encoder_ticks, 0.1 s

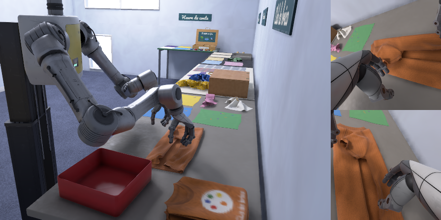R joints 34 43 -49 112 41 -77 41, 580 -172 79, -25 -4 -97, 90 36 -24, 44, tips 14 21 134, 25 81 136, 6 81 135, -11 82 131. L joints 34 16 -59 113 15 -114 93, 505 17 86, -22 -8 -97, -89 -39 23, 45, tips 14 -20 134, 25 -81 136, 7 -81 135, -11 -82 132. Torso joints 781. Base. Camera 458 -1225 586, 6 94 -33, 100 -5 3
2432,2537,1494,3325,2519,1169,2514,44,14,21,134,25,81,136,6,81,135,-11,82,131,2434,2231,1382,3335,2215,748,3107,45,14,-20,134,25,-81,136,7,-81,135,-11,-82,132,781,0,0,2048

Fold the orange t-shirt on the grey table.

2426,2570,1499,3325,2561,1235,2409,44,14,21,134,25,82,136,6,81,135,-11,82,131,2478,2205,1319,3310,2225,735,3190,45,14,-20,134,24,-81,135,7,-82,135,-11,-82,132,780,0,0,2048
